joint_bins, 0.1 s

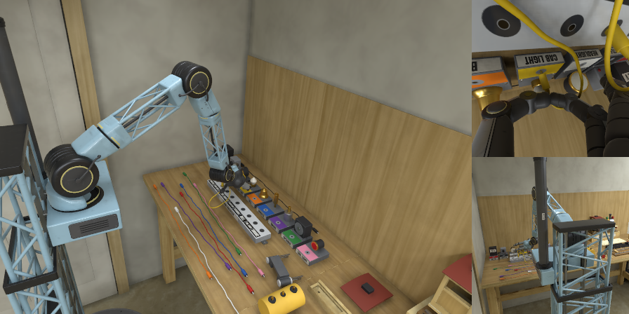R joints -11 57 0 110 -25 -44 -59, 828 227 79, 70 43 -57, -28 90 34, 0, tips 0 -11 159, 30 95 176, 0 7 163, -30 94 177. Torso joints 664. Base. Camera 112 -981 973, 42 77 -47, 89 -46 5

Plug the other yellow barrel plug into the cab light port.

128 128 128 128 128 128 128 0 128 130 126 128 128 128 128 125 124 128 128 128 128 128 128 128
